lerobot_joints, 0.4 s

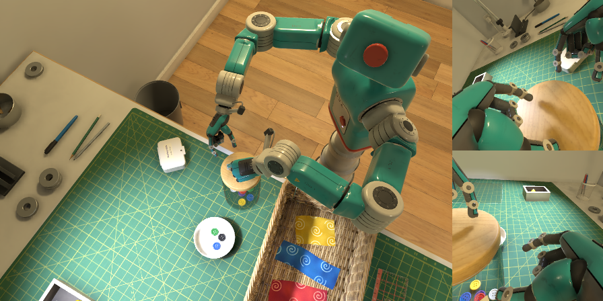R joints 92 31 -82 90 -94 43 -116, 419 37 164, -18 69 -70, 98 21 -4, 26, tips 11 5 83, 14 58 83, 4 24 47, -6 22 45, -13 23 41. L joints 123 53 -104 105 91 -59 51, 395 116 199, -3 -24 -97, -99 14 0, 27, tips 10 -4 82, 14 -58 83, 4 -24 48, -6 -22 45, -13 -22 41. Torso joints 386. Camera 476 458 1060, -6 -42 -91, -97 25 -5
{"right_j1.pos": 92.0, "right_j2.pos": 30.9, "right_j3.pos": -81.7, "right_j4.pos": 89.5, "right_j5.pos": -94.1, "right_j6.pos": 43.1, "right_j7.pos": -116.0, "right_grip.pos": 40, "right_thumb_x.pos": 10.7, "right_thumb_y.pos": 5.4, "right_thumb_z.pos": 82.9, "right_index_x.pos": 14.2, "right_index_y.pos": 58.1, "right_index_z.pos": 82.7, "right_middle_x.pos": 3.9, "right_middle_y.pos": 23.8, "right_middle_z.pos": 47.4, "right_ring_x.pos": -6.4, "right_ring_y.pos": 21.6, "right_ring_z.pos": 44.5, "right_little_x.pos": -13.2, "right_little_y.pos": 22.7, "right_little_z.pos": 40.9, "left_j1.pos": 123.2, "left_j2.pos": 52.9, "left_j3.pos": -103.8, "left_j4.pos": 104.7, "left_j5.pos": 91.1, "left_j6.pos": -59.4, "left_j7.pos": 51.4, "left_grip.pos": 43, "left_thumb_x.pos": 10.1, "left_thumb_y.pos": -3.8, "left_thumb_z.pos": 82.0, "left_index_x.pos": 14.2, "left_index_y.pos": -58.1, "left_index_z.pos": 83.0, "left_middle_x.pos": 3.8, "left_middle_y.pos": -23.9, "left_middle_z.pos": 47.8, "left_ring_x.pos": -6.2, "left_ring_y.pos": -22.1, "left_ring_z.pos": 44.5, "left_little_x.pos": -12.9, "left_little_y.pos": -22.0, "left_little_z.pos": 40.9, "t1.pos": 386.4}

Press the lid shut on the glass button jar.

{"right_j1.pos": 87.4, "right_j2.pos": 30.4, "right_j3.pos": -77.3, "right_j4.pos": 83.3, "right_j5.pos": -83.0, "right_j6.pos": 42.0, "right_j7.pos": -132.3, "right_grip.pos": 40, "right_thumb_x.pos": 9.9, "right_thumb_y.pos": 5.8, "right_thumb_z.pos": 82.8, "right_index_x.pos": 13.6, "right_index_y.pos": 57.9, "right_index_z.pos": 82.6, "right_middle_x.pos": 3.9, "right_middle_y.pos": 23.7, "right_middle_z.pos": 47.4, "right_ring_x.pos": -6.6, "right_ring_y.pos": 21.4, "right_ring_z.pos": 44.1, "right_little_x.pos": -12.6, "right_little_y.pos": 22.8, "right_little_z.pos": 41.2, "left_j1.pos": 121.5, "left_j2.pos": 53.3, "left_j3.pos": -104.4, "left_j4.pos": 105.7, "left_j5.pos": 89.1, "left_j6.pos": -57.7, "left_j7.pos": 52.5, "left_grip.pos": 43, "left_thumb_x.pos": 10.2, "left_thumb_y.pos": -3.9, "left_thumb_z.pos": 82.0, "left_index_x.pos": 13.9, "left_index_y.pos": -58.2, "left_index_z.pos": 83.0, "left_middle_x.pos": 3.8, "left_middle_y.pos": -23.9, "left_middle_z.pos": 47.8, "left_ring_x.pos": -6.5, "left_ring_y.pos": -21.2, "left_ring_z.pos": 43.9, "left_little_x.pos": -11.9, "left_little_y.pos": -22.5, "left_little_z.pos": 41.2, "t1.pos": 386.3}
